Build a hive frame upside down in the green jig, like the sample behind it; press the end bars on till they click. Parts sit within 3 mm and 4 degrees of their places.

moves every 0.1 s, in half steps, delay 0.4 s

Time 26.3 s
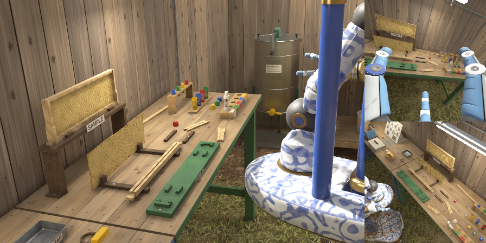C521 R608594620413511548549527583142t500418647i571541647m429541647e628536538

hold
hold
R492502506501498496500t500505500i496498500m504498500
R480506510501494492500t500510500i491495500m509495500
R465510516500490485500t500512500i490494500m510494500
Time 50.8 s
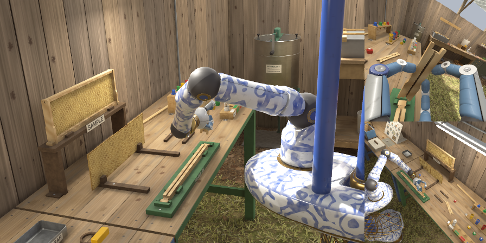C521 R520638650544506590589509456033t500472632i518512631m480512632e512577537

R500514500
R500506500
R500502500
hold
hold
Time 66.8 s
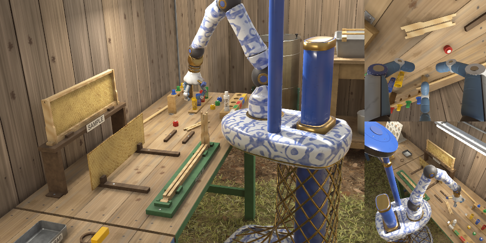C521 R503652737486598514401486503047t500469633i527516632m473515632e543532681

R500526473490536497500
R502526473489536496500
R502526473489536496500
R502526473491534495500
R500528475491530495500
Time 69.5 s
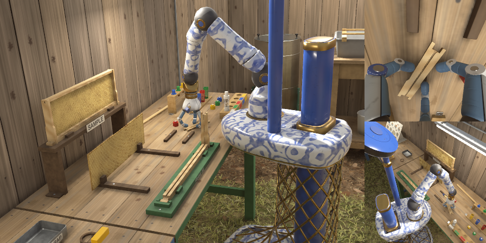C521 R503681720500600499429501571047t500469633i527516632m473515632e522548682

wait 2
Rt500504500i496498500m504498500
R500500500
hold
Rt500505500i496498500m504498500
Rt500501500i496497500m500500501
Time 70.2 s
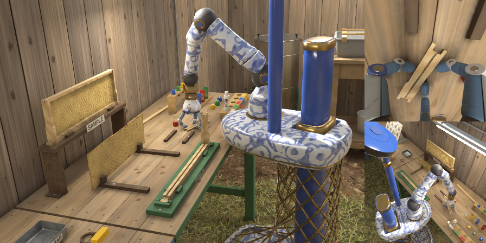C521 R503682720500600499429501571046t500469633i527516632m473515632e521549683

Rm499500500
R500502500t500499500i496497500
Rt500500499i500499500m501499500
Rt500503499i498498499m504497499
Rt500506498i495496497m507496497
hold
Rt500506498i494496497
Ri496495497m503496498
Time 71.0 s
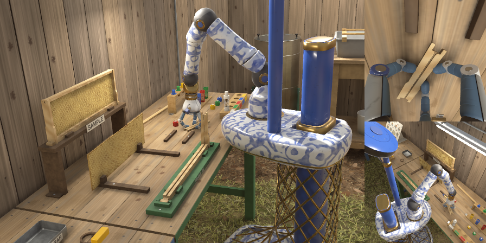C521 R503682720500600499429501571038t500472633i521513633m476514632e521549683

Ri497495498m502496499
R499500502i498495498
R499496502502500501500
R499492502
R500482500
R499470496499500502500i499494498m501495498
R497458484497498503500
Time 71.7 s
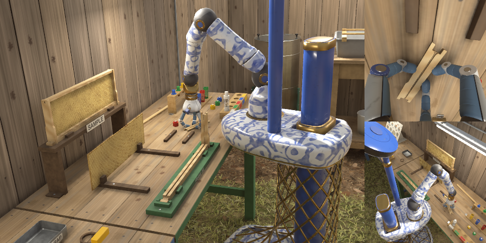C521 R503682720500600499429501571032t500473633i518513632m481513631e521549683

R491450470494498504500
R483450448492498506500
R478454430487496508500
R475462416484494512500
R473470409483494513500t500506497m500495499
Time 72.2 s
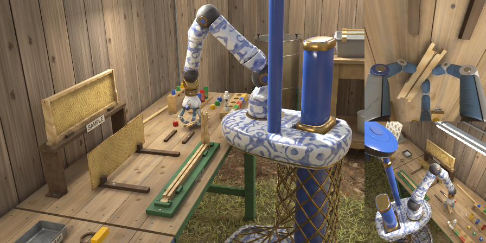C521 R502674718498600498429500570032t500473633i518512632m481513631e527543679

R470476404481494513500e527480481
R471480402481494513500
R471482402481494513500
R471482402481492513500i500494499m500495499
R471482402479492512500
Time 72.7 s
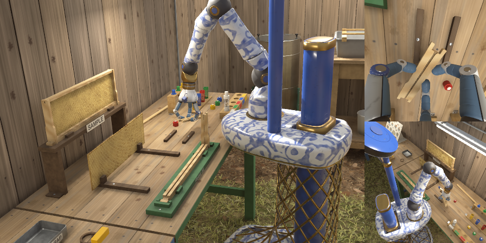C521 R496664700490599488426501567032t500473633i518512632m481513631e536536674

R471484402479494512500
R473486403479494512500
R473486403480492510500
R473484401480492510500
R476484400479494512500e492504487
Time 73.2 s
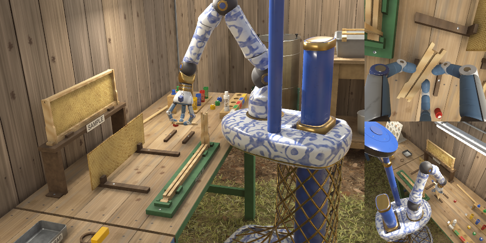C521 R487659670480593469421503562032t500472633i518512632m480512632e541532670

R479484401477494512500e488506486
R479484401477492512500
R481486402477492512500
R484486400475492511500
R484484400475492513500
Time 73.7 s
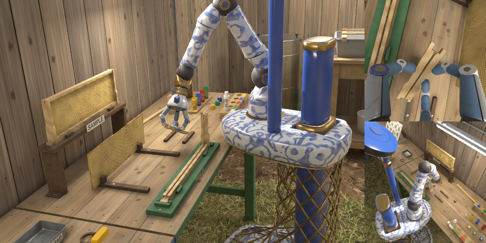C521 R481655646474585454418506557032t500472633i518512632m480512632e540533668

R484486400475492513500
R486486401475494513500
R488486400473494512500
R490488400472494514500
R490488400472494516500
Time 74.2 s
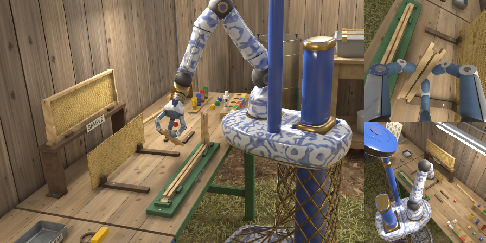C521 R476650615470569434413508548033t500472633i518512632m480512632e533536663

R493488399472494516500
R497490398472494516500
R499490399472496516500e463548452
R500490397469498517500
R503490398469498517500
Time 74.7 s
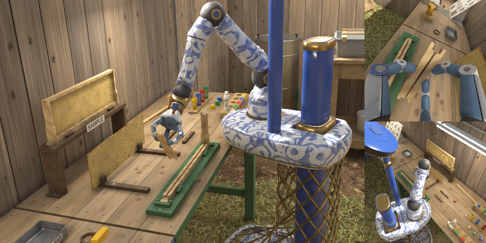C521 R473645588467547418409508541033t500472633i518512632m480512632e524544657

R505492401471500518500
R506498409474500517500
R506506424477500513500
R505512447484500510500
R504518470489502507500
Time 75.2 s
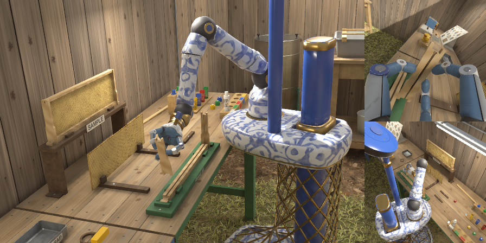C521 R473642560466518408407504536033t500472633i518512632m480512632e515558644

R502516486
R499514496
hold
hold
hold
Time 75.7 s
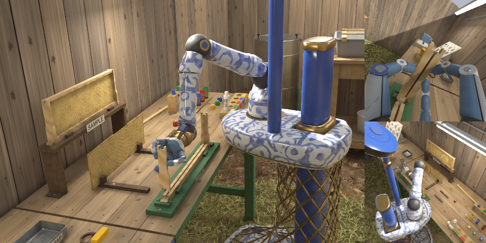C521 R474643544464500407407501536033t500472633i518512632m480512632e510570635

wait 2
R499504502
R497510501499500497500
R497514501
R499514502
R499512504
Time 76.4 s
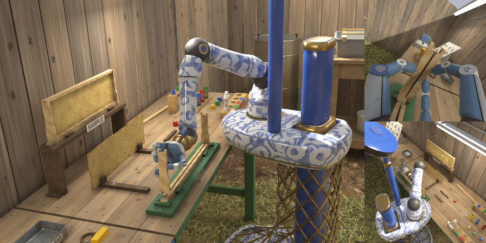C521 R474645544464500407407501536033t500472633i518512632m480512632e510571635

R501508504498502499500
R501506504
R501506503500500500500
R501508503
R500510500
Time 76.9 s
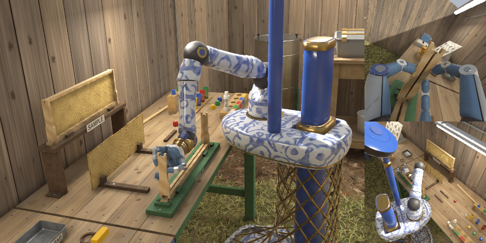C521 R474648545464500407407502536033t500472633i518512632m480512632e508575635

R500512500
R500510500
R500508500
R500506500
hold
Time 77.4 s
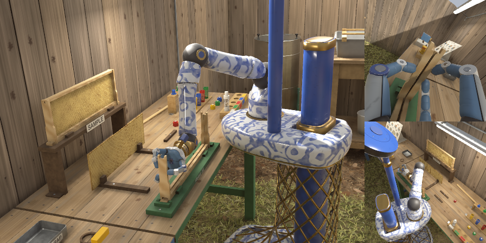C521 R474650545464500407407502536033t500472633i518512632m480512632e508576635

R500504500t500507497m499496500
hold
hold
R500500500
hold
hold
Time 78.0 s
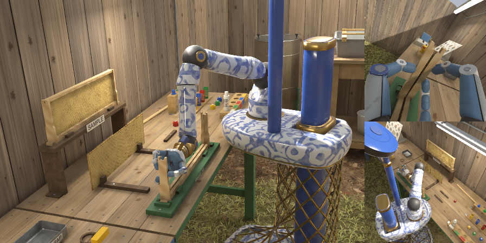C521 R474652545464499407407502536033t500472633i519512632m481512632e507578634

hold
R500500500
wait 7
R500502500503500499500t500506497i499496498m500497499
R500504500504500499500t500502499i499498499m500499500
Rt500499500i501500500m499500500
R499504502503500499500i501501500m498501500
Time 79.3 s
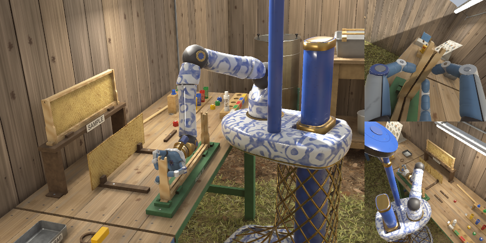C521 R474652545464500407407502536033t500472633i519512632m480512632e507577634

R499502502505500497500t500498500i502501500m497501500
R500500500509500497500t500498500i502501500m497501500
R500500500514500494500t500495500i506503500m494503500
R500500500521500492500t500493505i511506506m490505506
R498498499528500490500t500488513i514508512m487507512
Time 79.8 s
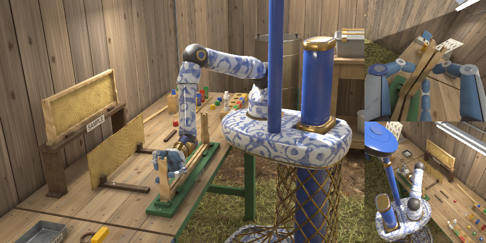C521 R474652545464504407407502537036t500470633i520513632m479513632e508576634

R498498499533500488500t500492510
R500500500536500486500i506503506
R500500500536500486500m498501502
R501500498536500486500t500498501
R501500498536500486500t500500499
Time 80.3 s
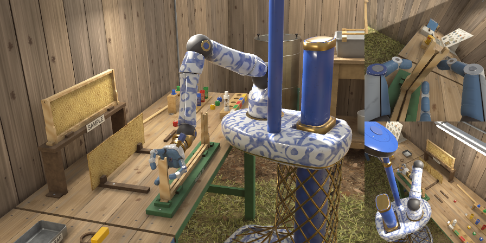C521 R474653545465523409407502537061t500460641i533520641m467519640e512568634

R501498498536500486500t500500499
R500500500536500486500t500501500
R500502500536500486500
R498502499536500486500
R496498501533500488500
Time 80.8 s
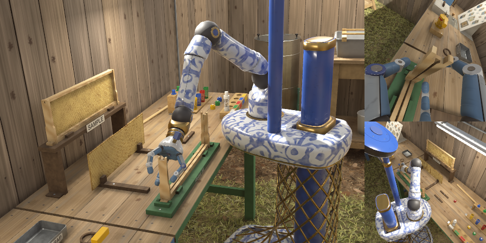C521 R474655545471558424407502537068t500458644i536521644m464521644e521555635

R496498501533500488500
R502502501534500486500
R503502499534500486500e494530467
R503502499536500486500
R505504497536500486500
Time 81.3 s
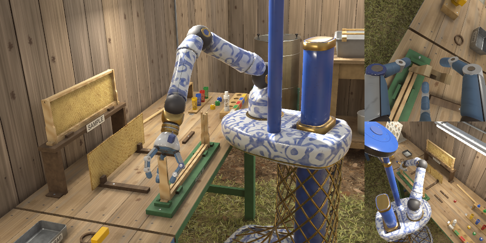C521 R473655545479582447407500537068t500458644i536521644m464521644e511563644

R503502497536500486500
R503502499533500488500
R503504499533500490500
R503506499530500491500
R501508498523500493500
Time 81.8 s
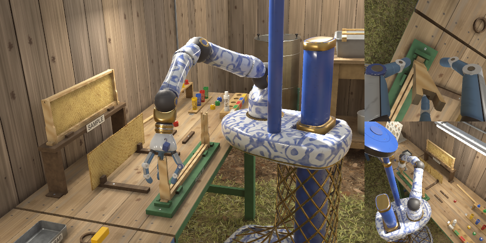C521 R474656546491597476407501537068t500458644i536521644m464521644e511573632

R501510498514500494500
R502508501507500498500
R500506500
R499502502502500501500
hold
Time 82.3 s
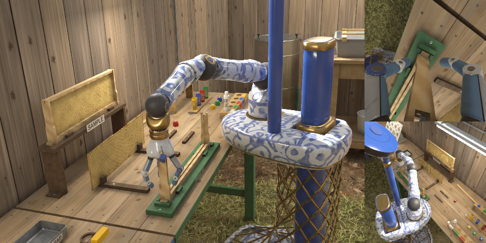C521 R475658546501600499407501536068t500458644i536521644m464521644e515586616

R500500500
hold
hold
R500502500
R500508500
R500514500
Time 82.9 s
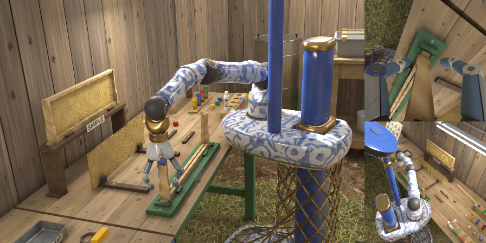C521 R475659546501600500407500536068t500458644i536521644m464521644e516587615

R500516500
R499522502
R499524502
R500528500
R500530500
R499532502
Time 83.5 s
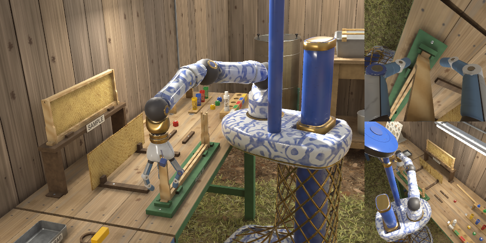C521 R475660546500600500407500536068t500458644i536521644m464521644e516587615

R499534502
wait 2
R500524500t500504495i495497493m505497493
R502512501t500508491i490494489m510494489
R503486499t500511489i490494490m510494490
R504458499t500510492i491494494m509494494
R505426497i498499498m502498498
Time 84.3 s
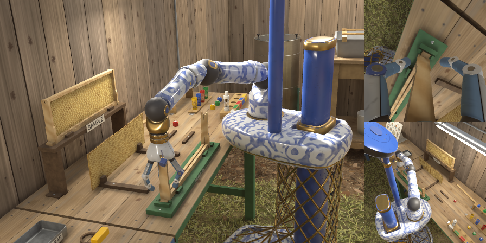C521 R475660546501600500407501537065t500459644i535520643m465521643e516588615

R504408501i497498499m503498499
R498404506499500502500t500503500i498499500m502499500
R491408514499500504500t500495504i497498499m504498499
R476418528496500507500t500498501i493496497m507496497
R462430540494498513500t500503499i499499499m501499499
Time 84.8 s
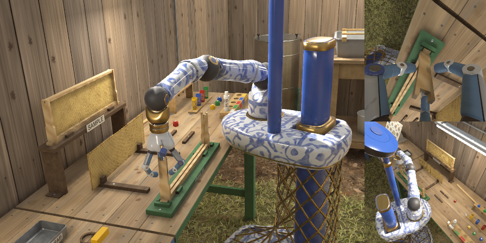C521 R476646546500600500407500536040t500472633i524514633m476514633e518582615

R447444552493498517500t500508496i497498499m503499499
R437458559491498516500t500504499i503502502m497502502
R431468564491498516500e487458567
R428476567491498514500e490466564
R430486572494498511500
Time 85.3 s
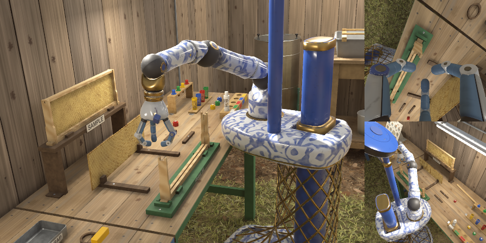C521 R469627552493600496407494536032t500473633i519511631m481511631e518572621

R433494577497498510500
R438498581
R446502583501500503500
R451510587504500499500
R458516591506502494500
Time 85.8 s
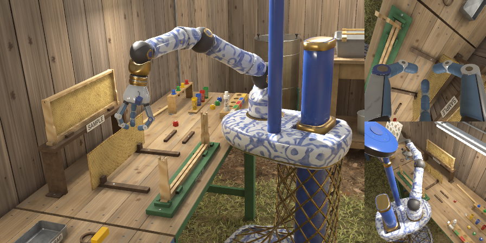C521 R450620570480597489407485535034t500475633i522513633m478513633e514562639

R464520591507502490500
R468524593510502489500
R472532592511502487500
R474538588509502484500
R476544574509500484500
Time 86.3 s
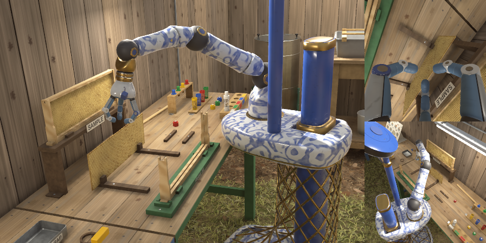C521 R436623596482598492407486534034t500475633i522513633m478513633e509563654

R479546558508500488500
R486544537505500491500
R491538522502502494500
R496526511
R499516504502500501500
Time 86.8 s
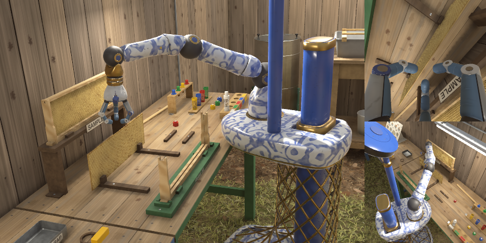C521 R430632617495600499406495534034t500475633i522513633m478513633e504571658

hold
R501502498
hold
hold
hold
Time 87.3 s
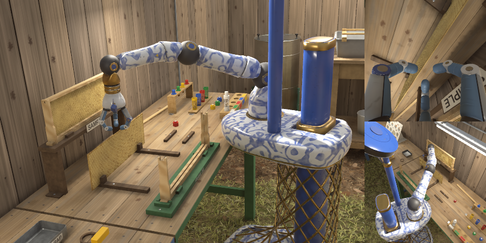C521 R428640621498600501406498535034t500475633i522513633m478513633e501577658

R500506500
R502514501
R502528501498500499500
R503540499e498506508
R500552500e496510505
R500556500
R499558502
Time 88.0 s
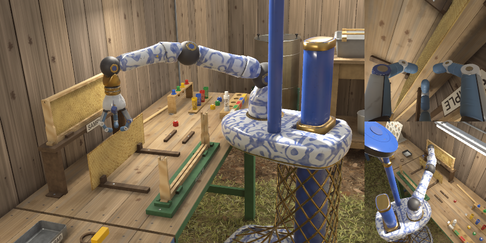C521 R428642621498600501406497535034t500475633i522513633m478513633e501578659

R499556502
R500546500
R500536500
R499524502
R499514502
